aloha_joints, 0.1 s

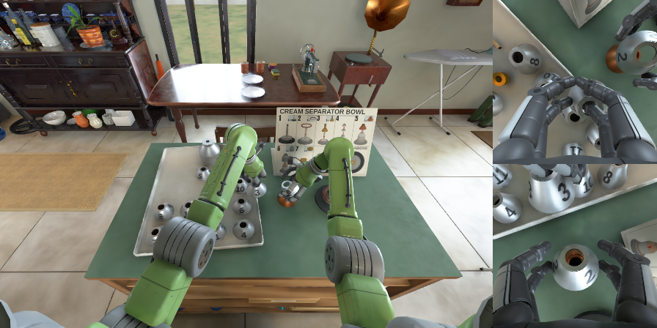R joints 10 6 61 39 76 -128 58, 597 -159 78, 12 48 -87, 97 -24 0, 70, tips 18 -43 147, 18 43 147, -18 46 147, -18 -46 147. L joints -21 15 68 24 41 -111 107, 620 -33 104, 21 -18 -96, -65 -76 0, 0, tips 18 8 146, 18 -5 146, -18 -10 146, -18 6 146. Torso joints 738. Base. Camera 116 -2 706, 70 0 -72, 0 -100 0
[-0.364, 0.257, 1.185, 0.415, 0.720, -1.935, 1.867, 0.00, 0.018, 0.008, 0.146, 0.018, -0.005, 0.146, -0.018, -0.010, 0.146, -0.018, 0.006, 0.146, 0.168, 0.105, 1.073, 0.683, 1.327, -2.226, 1.007, 0.55, 0.018, -0.043, 0.147, 0.018, 0.043, 0.147, -0.018, 0.046, 0.147, -0.018, -0.046, 0.147, 0.738, 0.000, 0.000, 0.000]

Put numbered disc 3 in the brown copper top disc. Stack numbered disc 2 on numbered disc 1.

[-0.364, 0.257, 1.186, 0.415, 0.720, -1.935, 1.867, 0.00, 0.018, 0.005, 0.145, 0.018, -0.002, 0.145, -0.018, -0.008, 0.145, -0.018, 0.004, 0.145, 0.177, 0.009, 1.179, 0.745, 1.325, -2.195, 1.124, 0.56, 0.018, -0.043, 0.147, 0.018, 0.043, 0.147, -0.018, 0.040, 0.146, -0.018, -0.041, 0.146, 0.738, 0.000, 0.000, 0.000]
